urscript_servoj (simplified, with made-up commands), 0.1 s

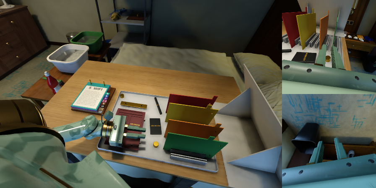R joints -21 18 -15 47 129 28 -72, 23 -442 456, 10 -41 -91, 79 59 -18, 30. L joints -30 44 -2 119 145 -38 75, 330 201 880, 57 -81 -12, -82 -56 -11, 15. Torso joints 323. Base. Head 39 46. Camera 134 51 1360, 54 44 -72, 63 -78 0
right: servoj([-0.3736, 0.3224, -0.2555, 0.8223, 2.2489, 0.4862, -1.2645])
right: rq_move(186)
left: servoj([-0.5232, 0.7699, -0.0386, 2.0848, 2.5324, -0.6659, 1.3066])
left: rq_move(220)
set_torso([0.323])
set_base([0.000, 0.000, 0.0000])
set_head([0.6811, 0.8019])

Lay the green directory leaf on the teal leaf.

right: servoj([-0.3707, 0.3205, -0.2542, 0.8155, 2.2424, 0.4824, -1.2580])
left: servoj([-0.3972, 0.7061, -0.1108, 2.0042, 2.5685, -0.8202, 1.4227])
set_head([0.6793, 0.8027])
